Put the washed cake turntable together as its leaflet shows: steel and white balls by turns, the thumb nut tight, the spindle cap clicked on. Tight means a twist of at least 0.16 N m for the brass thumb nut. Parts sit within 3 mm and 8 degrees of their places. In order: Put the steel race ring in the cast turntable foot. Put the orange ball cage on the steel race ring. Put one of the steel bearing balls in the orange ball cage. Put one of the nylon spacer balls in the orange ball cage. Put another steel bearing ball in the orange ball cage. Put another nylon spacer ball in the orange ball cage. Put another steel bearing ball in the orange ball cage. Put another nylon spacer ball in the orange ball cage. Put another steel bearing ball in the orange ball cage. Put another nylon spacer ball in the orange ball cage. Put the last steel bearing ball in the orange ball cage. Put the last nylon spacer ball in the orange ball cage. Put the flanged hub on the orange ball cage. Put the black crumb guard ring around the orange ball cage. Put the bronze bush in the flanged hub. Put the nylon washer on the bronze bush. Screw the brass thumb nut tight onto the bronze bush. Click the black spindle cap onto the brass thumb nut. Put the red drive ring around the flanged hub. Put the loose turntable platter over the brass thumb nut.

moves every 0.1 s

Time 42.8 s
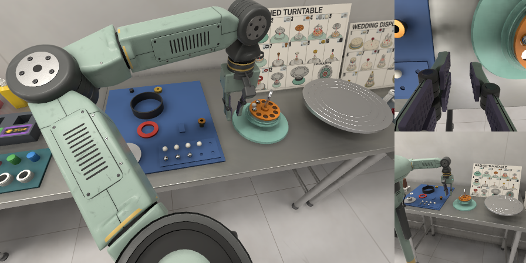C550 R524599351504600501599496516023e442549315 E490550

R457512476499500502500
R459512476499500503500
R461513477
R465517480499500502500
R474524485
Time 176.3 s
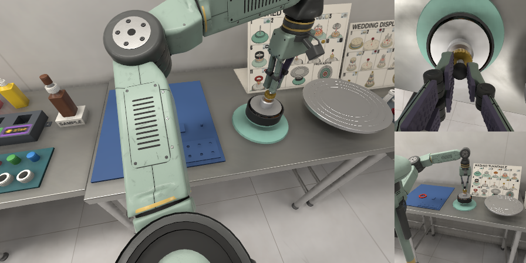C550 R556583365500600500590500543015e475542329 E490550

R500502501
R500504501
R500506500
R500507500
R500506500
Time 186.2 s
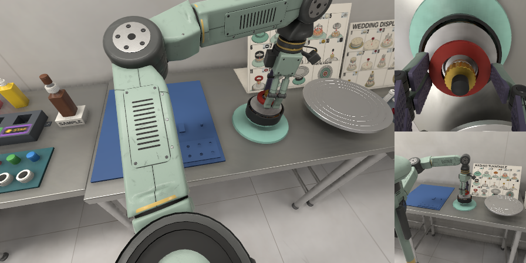C550 R556594365500600500508500600070e473544330 E490550

R500514500
R500512500
R500508500
R500504500
hold
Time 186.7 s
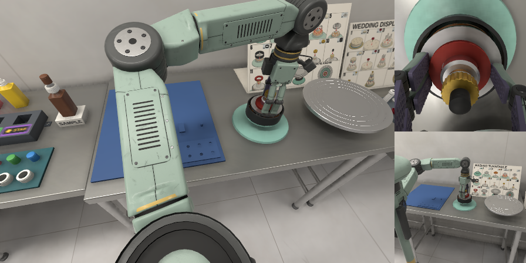C550 R556599365500600500508500600070e473546331 E490550

hold
R500501500500500500510
hold
hold
hold
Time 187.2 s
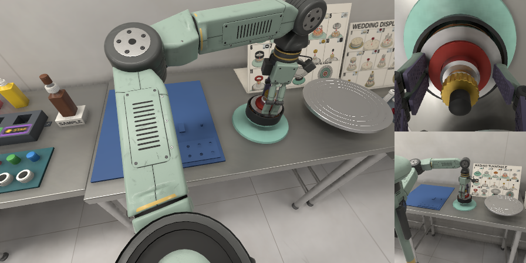C550 R556599365500600500508500600080e473546331 E490550

hold
hold
R500493500
R500482500
R500470500
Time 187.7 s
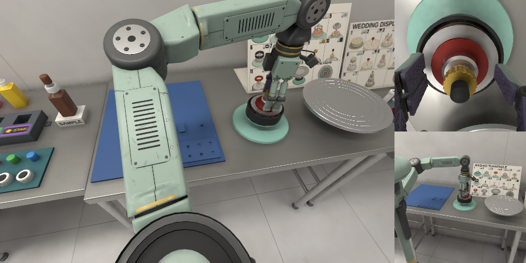C550 R556594365500600500508500600080e473545330 E490550

R500461500
R500461500
R500469499
R500482500
R500493500
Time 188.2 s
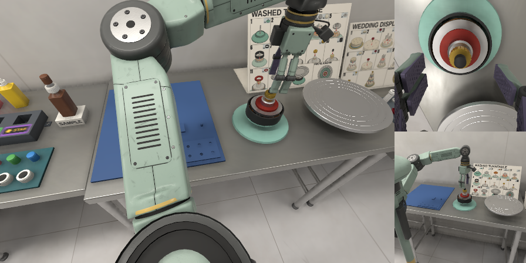C550 R556579365500600500508500600080e476538328 E490550

R500499500
hold
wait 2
B498497500
B496494500
B495490500
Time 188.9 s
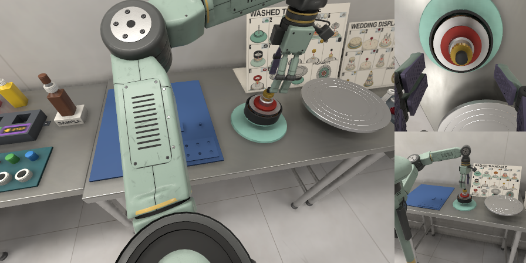C550 R556579365500600500508500600080e475538328 E490550

B493487500
B491484500
B489482500
B488479500
B486476500
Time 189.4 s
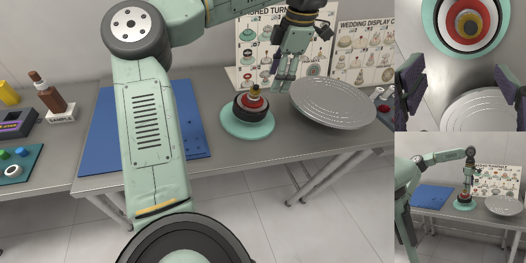C550 R556579365500600500508500600080e476538328 E490550

B485473500
B483470500
B482468499
B480466499
B479464500
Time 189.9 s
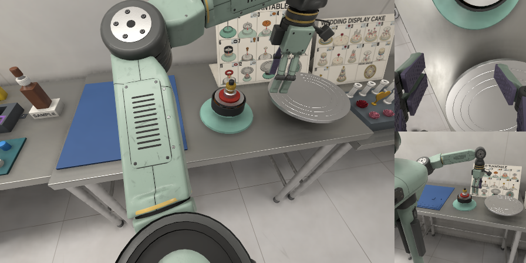C550 R556579365500600500508500600080e476538328 E490550

B478462500
B477460500
B477460500
B476459500
B475457500
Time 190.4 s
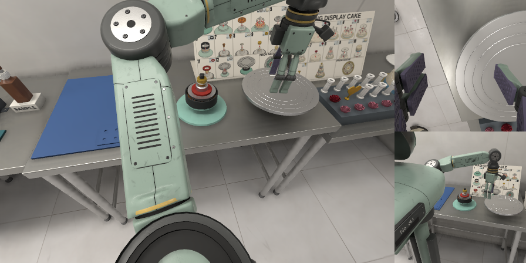C550 R556579365500600500508500600080e476538328 E490550

B475456500
B475455500
B475455499
B474454499
B473455500
